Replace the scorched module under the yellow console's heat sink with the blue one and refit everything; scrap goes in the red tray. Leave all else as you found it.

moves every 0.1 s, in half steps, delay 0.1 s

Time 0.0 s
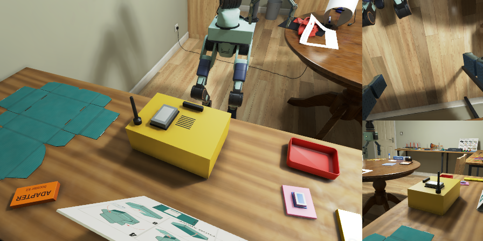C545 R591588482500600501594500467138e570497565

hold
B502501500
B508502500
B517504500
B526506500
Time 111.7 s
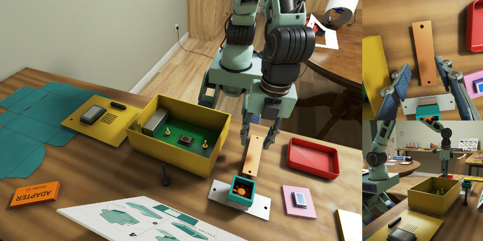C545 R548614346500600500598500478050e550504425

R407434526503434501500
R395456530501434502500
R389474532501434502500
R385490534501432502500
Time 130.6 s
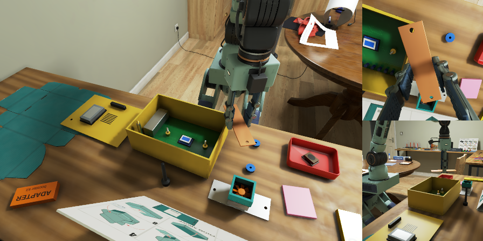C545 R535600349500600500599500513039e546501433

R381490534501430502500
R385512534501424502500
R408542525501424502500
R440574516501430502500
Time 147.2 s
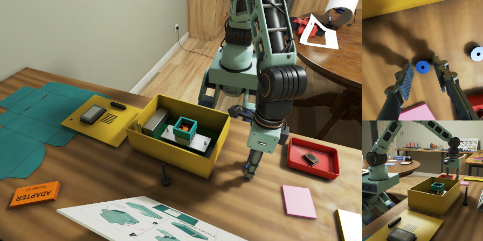C545 R546630333500600500538500592038e540515409

hold
hold
hold
R501498502
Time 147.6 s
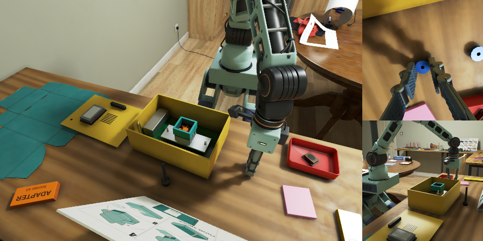C545 R546630333500600500538500592025e540515409

R501480502500496500500
R498458501500488500500
R488432507500468500500
R474412515500446500500
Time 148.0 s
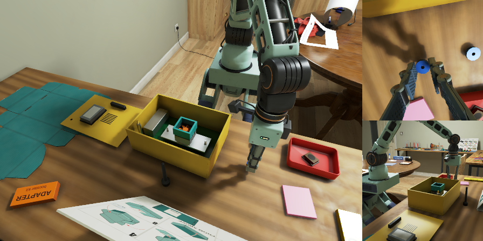C545 R546624334500600500532500595025e540514411

R455406526501434502500
R439414538503428501500
R425428546503424501500
R414442552501420502500
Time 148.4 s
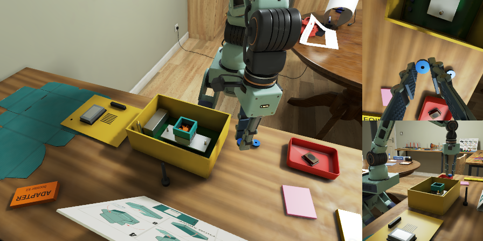C545 R535605340500600500481500598025e537507422

R413468553501414502500e471488549
R415494549503406501500e467494540
R439532535503408501500e467504519
R472562516501416502500
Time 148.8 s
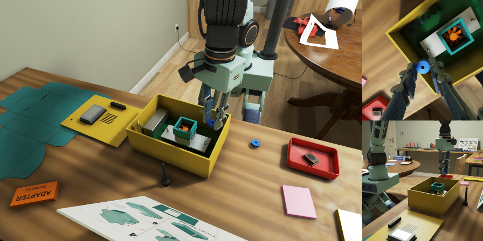C545 R516599351500600500425501567025e531504434

R489574504501430502500
R498566501500450500500
R500548500498472501500
R502528499
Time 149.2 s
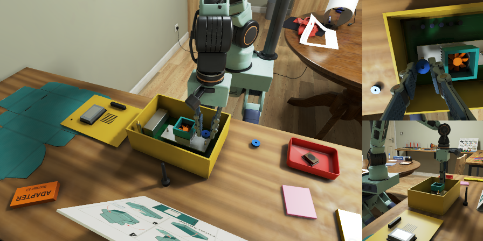C545 R514613352500600501404500529025e524508432

R500514500
R500504500
hold
hold
R500502500
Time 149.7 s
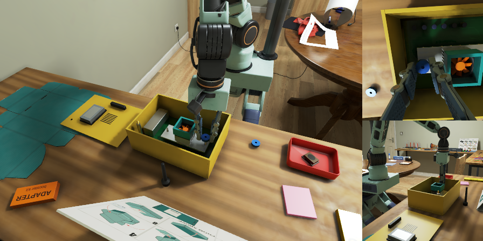C545 R514617352500600500403500525025e523508431

R502506499
R502510499
R500512500
hold
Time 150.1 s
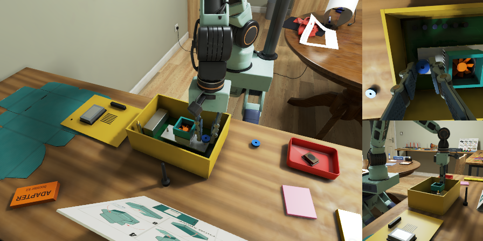C545 R514618352500600500403500525025e523509431

hold
hold
hold
R500506500
R500514500
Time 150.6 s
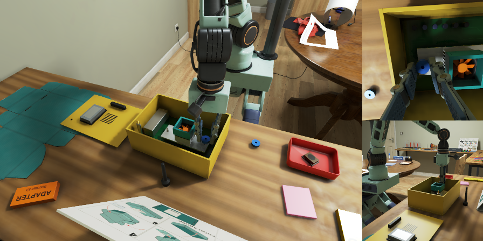C545 R514619352500600500403500525025e523509431

R500514500
R500508500500508500500
R500504500500550500500
R500502500499594498500
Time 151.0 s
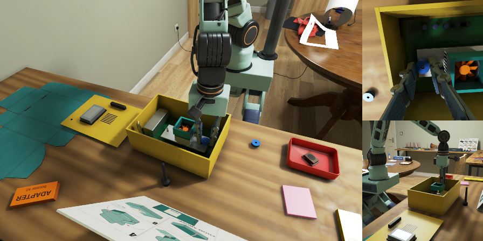C545 R514621352500600500404500527025e522509430

R500500500500616500500
R500500500499618498500
R500500500499618498500
R500500500499620498500
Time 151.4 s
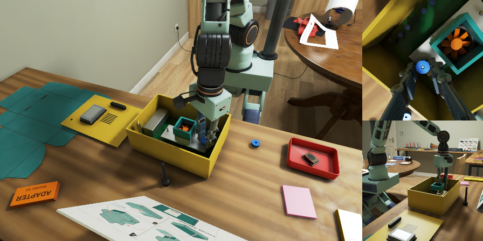C545 R514621352500600500450500587025e528508428

R500500500499620498500
R500500500499620498500
R502500499500620500500
R501500497500620500500
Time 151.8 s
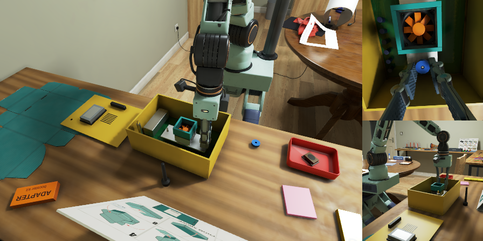C545 R514621352501600500537500593025e533507426

R501500497500618500500
R499500498499620498500
R499500498499618498500
R501500497499618498500
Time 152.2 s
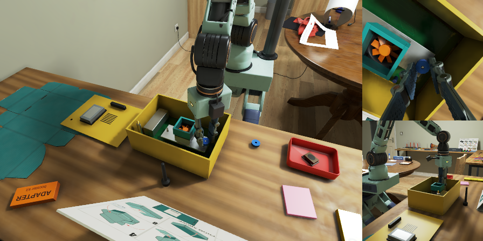C545 R514621352500600500596500528025e538506424

R499500498499618498500
R499500498499618498500
R499500498499620498500
R499502498499620498500
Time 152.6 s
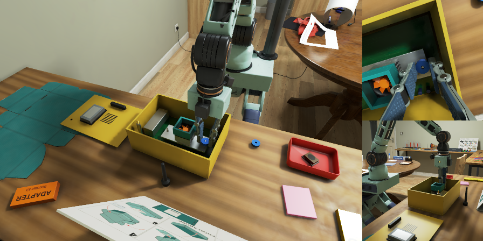C545 R514621352500600500582500443025e542506423

R499502498499620498500
R499502498498618501500
R499502498498620501500
R499502498500618500500
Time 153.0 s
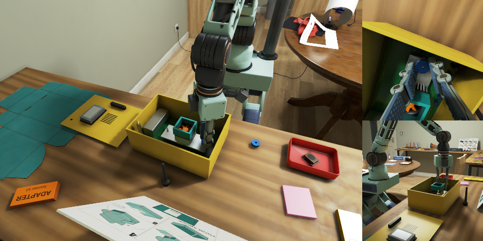C545 R514621352500600500506500400025e546506421

R500502500499618498500
R500502500500620500500
R500502500500622500500
R500502500500620500500
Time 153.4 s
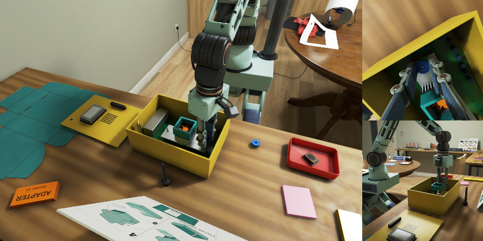C545 R514621352500600500434500425025e551507419

R500502500500620500500
R500502500500616500500
R500502500499596498500
R500502500499572498500
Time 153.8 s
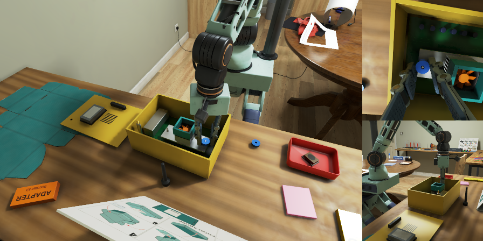C545 R514621352500600500401500515025e556508417

R500502500500540500500
hold
hold
hold
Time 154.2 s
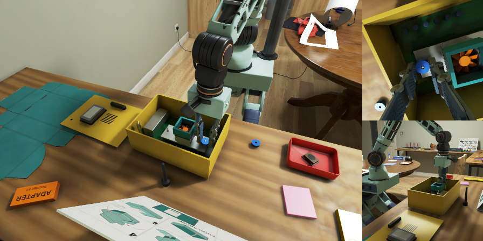C545 R514621352499600500412500547025e558508416

R500502500502500499510
R500502500502500499507
hold
hold
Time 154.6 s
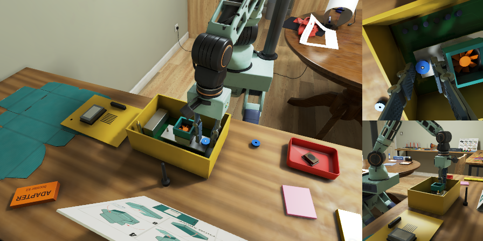C545 R514622352500600500412500547035e558509415

R500500500500474500500
R500498500500426500500
R498496501498392501500
R498498501498384501500
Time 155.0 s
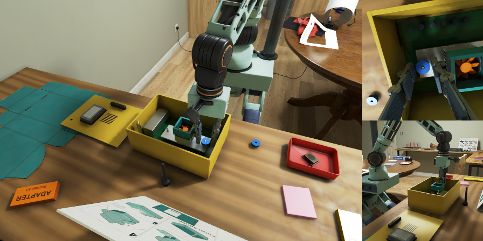C545 R514622352500600500403500523032e556508416

R500500500500382500500
R499500498500380500500
R500500500500380500500
R500500500500380500500
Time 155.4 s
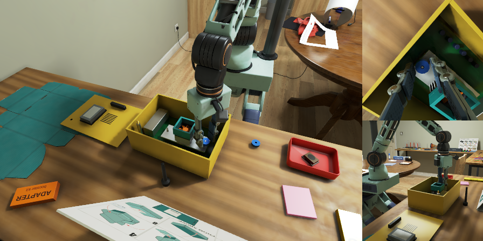C545 R514621352500600500420500440032e551507419

R500498500500382500500
R500498500500380500500
R500500500500380500500
R500500500501380502500
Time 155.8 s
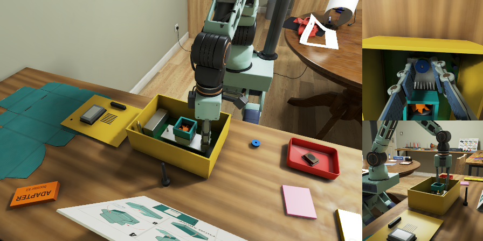C545 R514621352500600500486500401032e547506421

R500500500499382503500
R500500500500380500500
R500500500500382500500
R499500498500380500500
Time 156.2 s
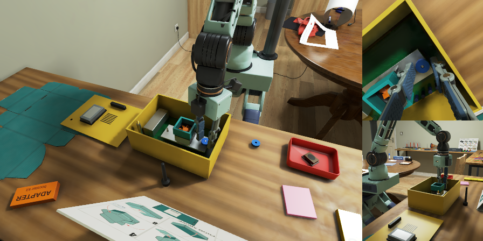C545 R514621352500600500576500435032e543506422

R500500500500382500500
R500500500501380502500
R500500500501380502500
R500500500500380500500
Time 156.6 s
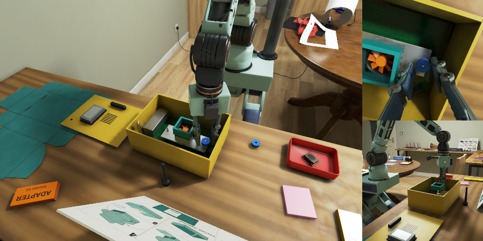C545 R514621352500600500598500519032e539506424

R500500500500380500500
R500500500501382502500
R500500500501382502500
R500500500500380500500
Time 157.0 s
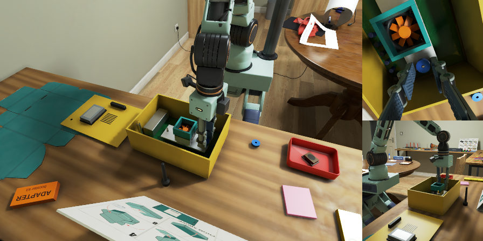C545 R514621352500600500546500589032e534507426

R500500500500380500500
R500500500500382500500
R500500500500380500500
R500500500501382502500
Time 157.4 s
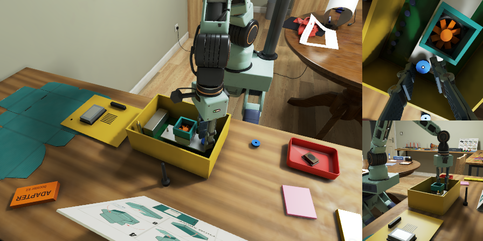C545 R514621352500600500458500591032e529508427

R500500500501394502500
R500500500500416500500
R500500500499444498500e475506510
R500500500500476500500
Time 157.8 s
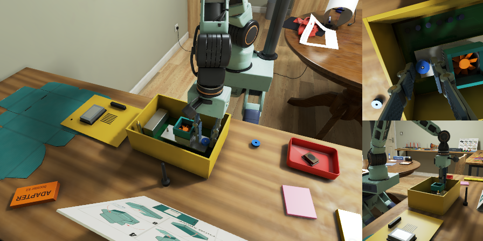C545 R514621352500600500409500541032e524509429

hold
R502500499500500500500
R500500500
hold
R500500500500500500468
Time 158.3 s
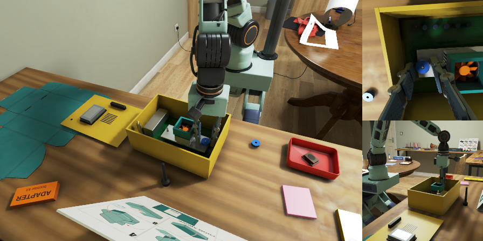C545 R514621352500600500403500525032e522510429

hold
hold
hold
hold
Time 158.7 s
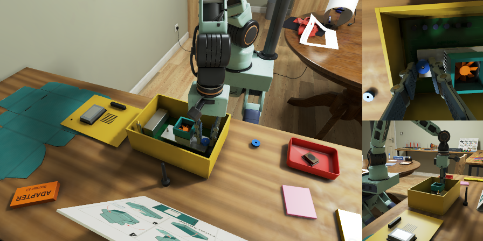C545 R514621352500600500403500525025e522510429

hold
R498500501500528500500
R498500501500574500500
R500500500500606500500
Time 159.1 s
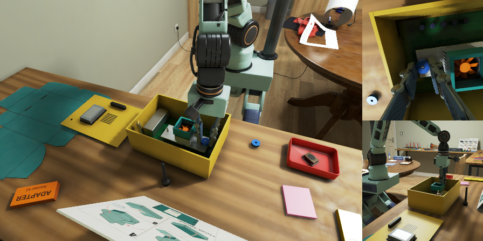C545 R514621352500600500408500539024e523509429

R500500500499620498500
R500500500499618498500
R500500500499622498500
R500500500500618500500
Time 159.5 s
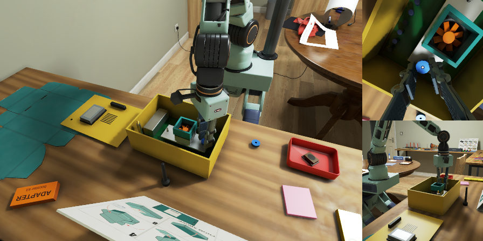C545 R514621352500600500471500596024e528508427

R502500499500620500500
R502500499497620499500
R501500497497620499500
R501502497500622500500
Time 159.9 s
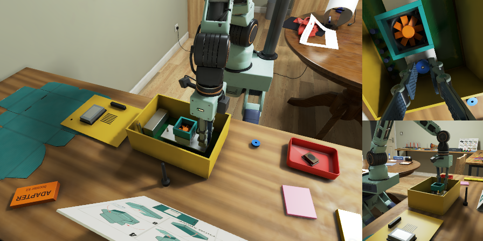C545 R514621352500600500557500582024e534507426

R501502497500620500500
R501502497499618498500
R500502496499620498500
R500502496499618498500
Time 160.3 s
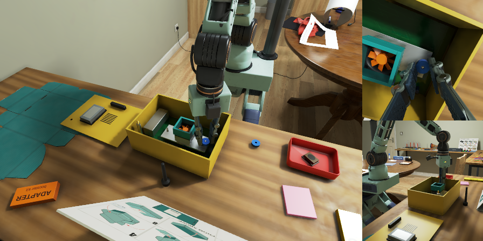C545 R514621353500600500600500507024e538506424

R498502497499622498500
R498502497499620498500
R498502497498620501500
R498502497498620501500
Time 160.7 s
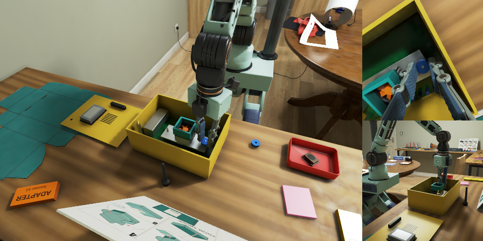C545 R515621352500600501567500426024e543506422

R496502498497620499500
R496502498497618499500
R497502499500620500500
R497502499500620500500
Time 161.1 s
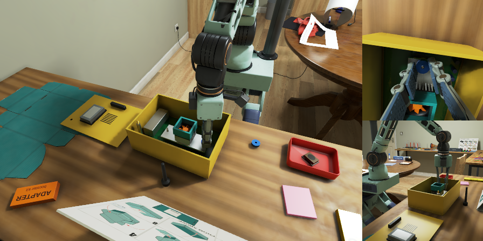C545 R515621352500600500484500401024e547506420

R497502499500620500500
R497502499500620500500
R498502501500618500500
R498502501500620500500
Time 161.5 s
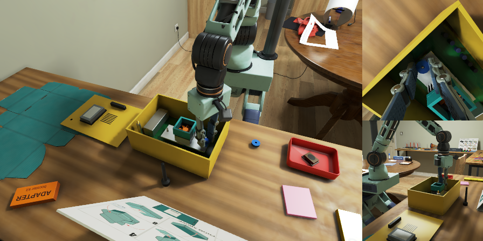C545 R515621352500600500419500441024e552507418

R498504501500618500500
R498504501500610500500
R499504503500586500500
R499504503500556500500
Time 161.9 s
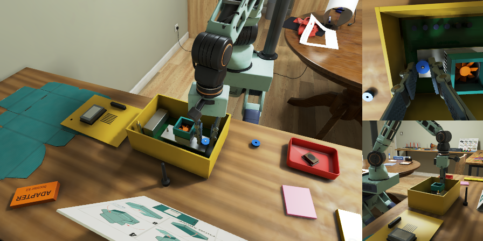C545 R514621352500600500405500532024e557508416

R501504502500526500500
hold
hold
R500500500500500500500
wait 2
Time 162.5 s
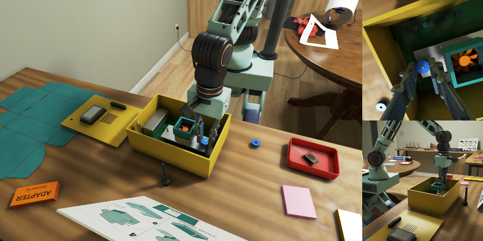C545 R514621352500600500413500549024e559509415

hold
R500500500500498500510
R500500500500500500508
R500500500500500500500
hold
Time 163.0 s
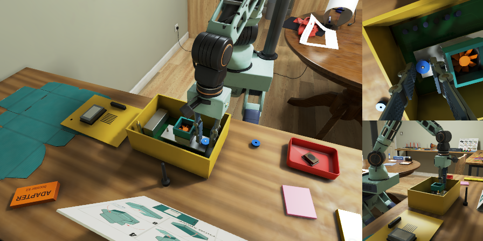C545 R514621352500600500412500548030e558509415

R500500500500496500500
R500502500500458500500
R501502502500410500500
R501502502500388500500
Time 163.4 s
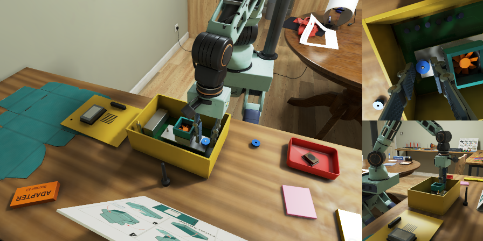C545 R514621352500600500407500536032e558508416

R500500500500380500500
R499500498500382500500
R500498500500382500500
R500500500500382500500
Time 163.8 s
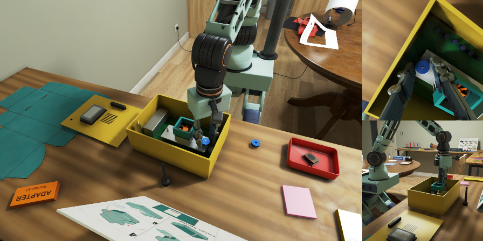C545 R514622352500600500412500452032e552507418

R500500500500382500500
R500500500500378500500
R500500500498380501500
R500500500498380501500
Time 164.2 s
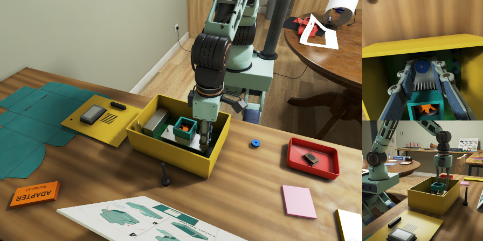C545 R514622352500600500482500402032e548506420

R500498500500380500500
R500500500501380502500
R500500500501382502500
R500500500500380500500
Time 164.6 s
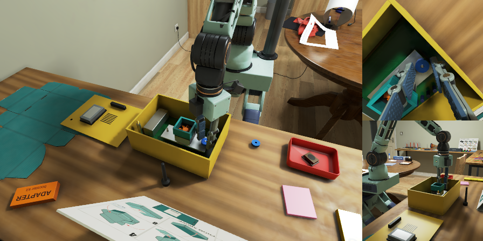C545 R514622352500600500566500424032e544506422

R499500498500382500500
R500500500501380502500
R500500500501380502500
R500500500500380500500
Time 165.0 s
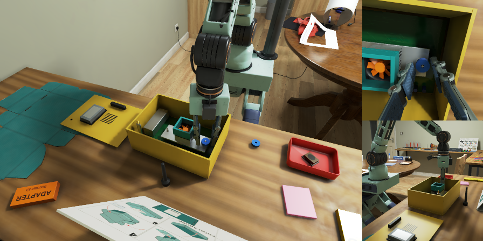C545 R514622352500600500600500504032e539506424

R500500500500380500500
R500500500500382500500
R500500500501382502500
R498500501501382502500
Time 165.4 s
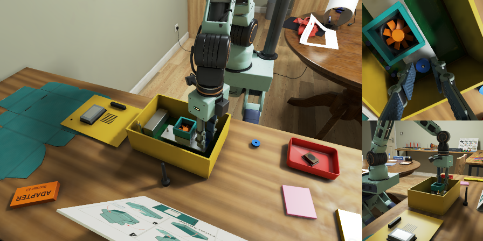C545 R514622352500600500567500574032e535507425

R500500500500380500500
R500500500500382500500
R500500500500380500500
R500500500501380502500
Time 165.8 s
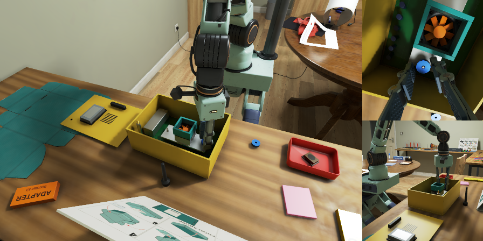C545 R514622352500600500474500597032e530507427

R500500500501382502500
R500500500500396500500
R500500500500422500500
R500500500500454500500
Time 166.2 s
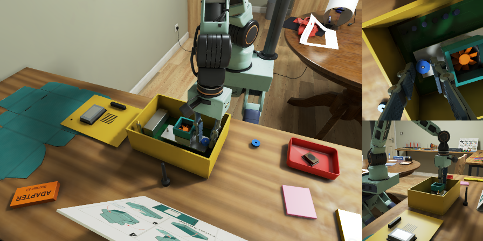C545 R514622352500600500410500544032e525509428

hold
R500500500500498500500
hold
R500500500500500500468
hold
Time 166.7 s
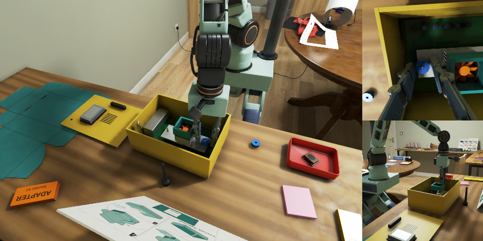C545 R514621352500600500403500525032e523509429

hold
hold
hold
hold
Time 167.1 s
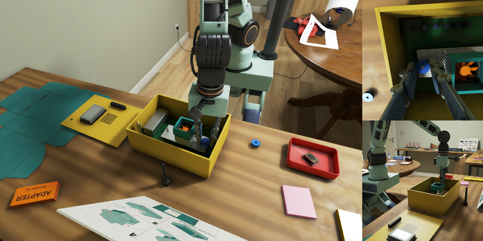C545 R514621352500600500403500525026e523509429

R500500500500504500500
R500500500500540500500
R500500500499584498500
R500500500499608498500
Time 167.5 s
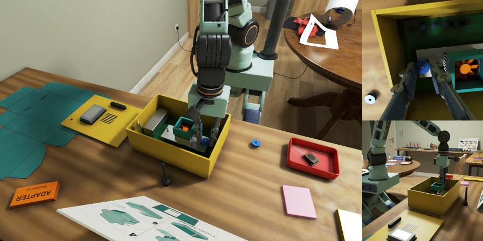C545 R514622352500600500407500536025e524509429

R500500500499614498500
R500500500499614498500
R500500500499616498500
R502500499499616498500
